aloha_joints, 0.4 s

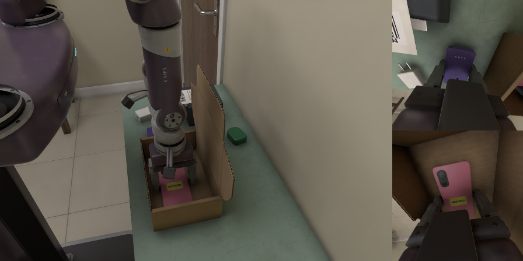R joints -24 41 64 75 13 0 -79, 323 -70 17, 1 0 -100, 100 0 1, 80. L joints -13 52 43 95 -1 -10 12, 322 128 17, 0 0 -100, -3 -100 0, 57. Torso joints 843. Base. Camera 275 -558 596, 16 75 -64, 98 -22 -1
[-0.228, 0.912, 0.754, 1.651, -0.013, -0.179, 0.208, 0.61, -0.425, 0.719, 1.112, 1.304, 0.235, -0.003, -1.385, 0.85, 0.843, 0.000, 0.000, 0.000]

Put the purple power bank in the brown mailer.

[-0.229, 0.887, 0.753, 1.671, -0.016, -0.171, 0.211, 0.50, -0.424, 0.697, 1.108, 1.329, 0.238, -0.001, -1.380, 0.85, 0.843, 0.000, 0.000, 0.000]
